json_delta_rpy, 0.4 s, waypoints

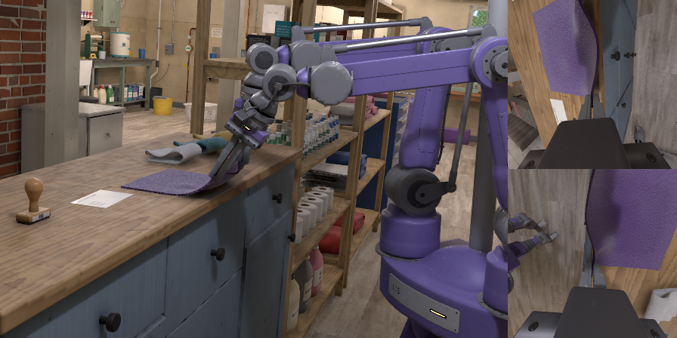R 373 -320 1091, 8 -8 -99, 71 -70 11, 3. L 501 -183 1086, 36 -36 -86, -61 60 -51, 3. Camera 1070 1073 1381, -45 -87 -20, -89 45 8

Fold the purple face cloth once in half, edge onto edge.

{"right": {"position": {"x": -8.2, "y": 7.4, "z": 62.8}, "rotation": {"roll": 3.0, "pitch": 3.5, "yaw": 0.1}, "grip": 0.00}, "left": {"position": {"x": -5.8, "y": 5.1, "z": 62.7}, "rotation": {"roll": 11.9, "pitch": 12.0, "yaw": 1.3}, "grip": 0.00}}
